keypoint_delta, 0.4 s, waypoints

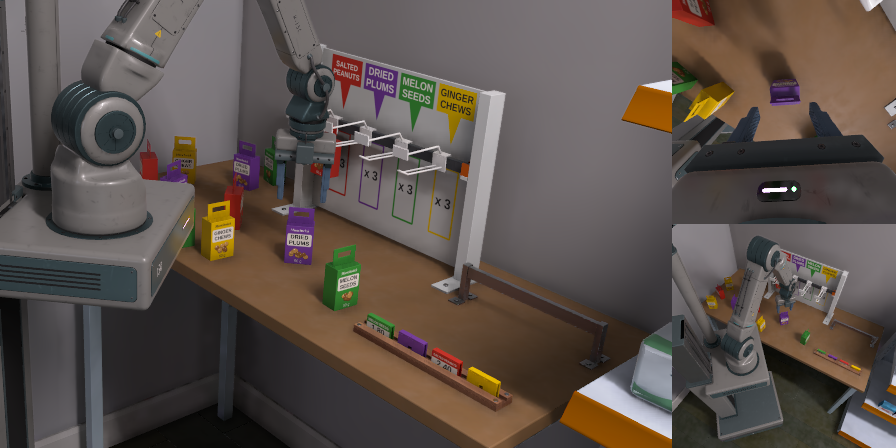R -20 564 1596, -1 100 5, 100 1 0, 72. Base. Camera 707, 3 36 93, 100 -8 0

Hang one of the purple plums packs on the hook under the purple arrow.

R501562500502501501502499498 B500500500
